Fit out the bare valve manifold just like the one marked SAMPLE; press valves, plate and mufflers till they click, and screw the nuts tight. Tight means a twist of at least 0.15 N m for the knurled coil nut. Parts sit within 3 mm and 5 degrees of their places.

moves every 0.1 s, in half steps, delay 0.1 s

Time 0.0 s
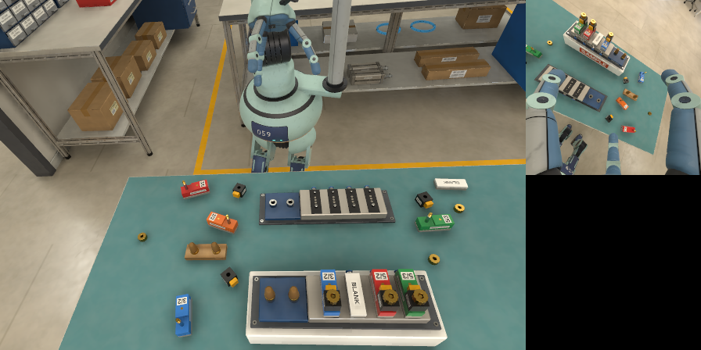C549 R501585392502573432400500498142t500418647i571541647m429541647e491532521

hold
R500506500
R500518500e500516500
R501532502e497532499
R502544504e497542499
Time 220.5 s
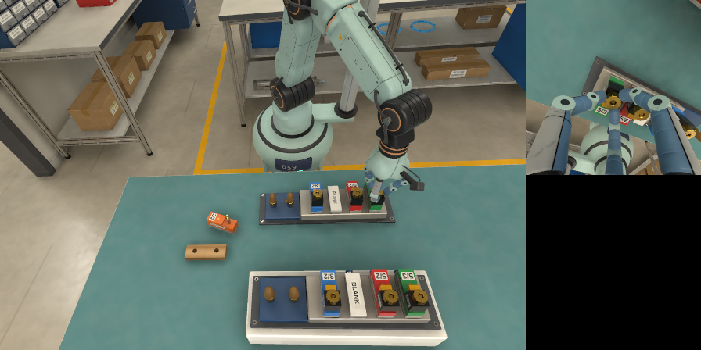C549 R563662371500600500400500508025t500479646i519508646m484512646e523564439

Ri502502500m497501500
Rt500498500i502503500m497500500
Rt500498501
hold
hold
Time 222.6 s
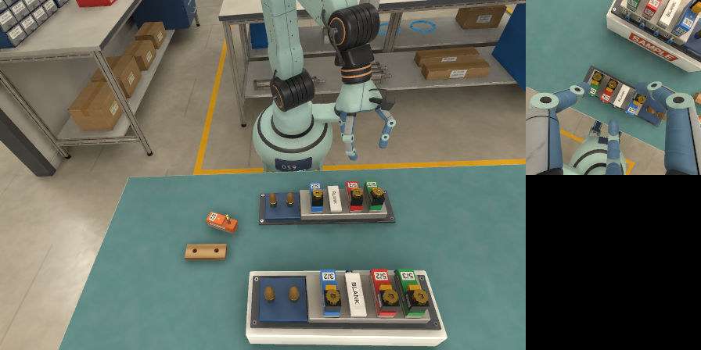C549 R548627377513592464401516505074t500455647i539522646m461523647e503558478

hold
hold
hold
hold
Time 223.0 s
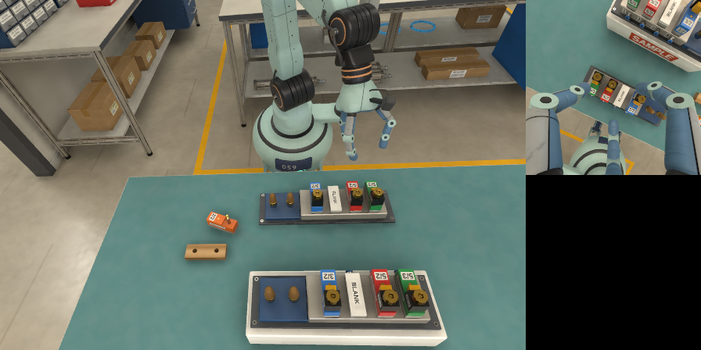C549 R548627377513592464401516505074t500455647i539522646m461523647e503558478

hold
hold
hold
hold
hold
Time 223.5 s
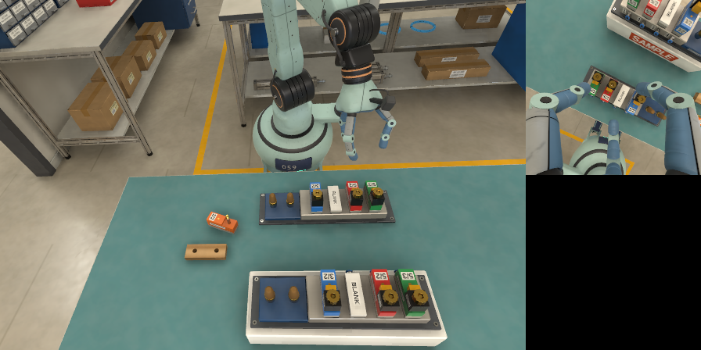C549 R548627377513592464401516505074t500455647i539522646m461523647e503558478

done
